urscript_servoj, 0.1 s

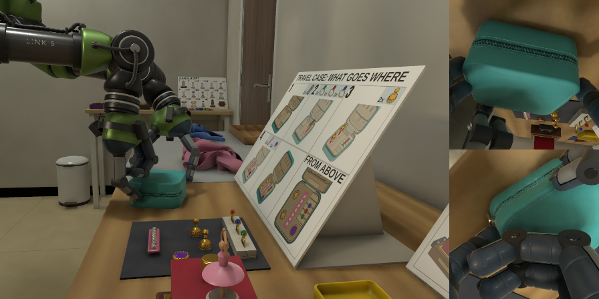R joints -30 3 85 -14 -100 -38, 442 -13 843, 19 32 -93, 33 87 37, 0, tips 0 -29 146, 12 -22 97, -12 -22 97. L joints -11 -8 90 21 -40 -162, 465 49 850, -1 -53 -85, 99 9 -7, 92, tips 0 53 146, 12 -56 147, -12 -55 146. Torso joints 762. Base. Camera 633 -632 1040, -6 98 -20, 100 7 3
servoj([-0.5227, 0.0447, 1.4785, -0.2407, -1.7410, -0.6668]) # right
rq_move(255) # right
set_thumb([0.000, -0.029, 0.146]) # right
set_index([0.012, -0.022, 0.097]) # right
set_middle([-0.012, -0.022, 0.097]) # right
servoj([-0.1870, -0.1343, 1.5731, 0.3589, -0.6949, -2.8248]) # left
rq_move(70) # left
set_thumb([0.000, 0.053, 0.146]) # left
set_index([0.012, -0.056, 0.147]) # left
set_middle([-0.012, -0.055, 0.146]) # left
set_torso([0.762])
set_base([0.000, 0.000, 0.0000])

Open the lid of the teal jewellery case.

servoj([-0.4781, 0.0003, 1.5293, -0.0692, -1.7428, -0.5092]) # right
set_thumb([0.000, -0.027, 0.146]) # right
servoj([-0.1926, -0.1356, 1.5733, 0.3458, -0.6828, -2.8068]) # left
rq_move(100) # left
set_thumb([0.000, 0.026, 0.143]) # left
set_index([0.012, -0.030, 0.146]) # left
set_middle([-0.012, -0.030, 0.146]) # left
set_base([0.000, 0.000, 0.0001])
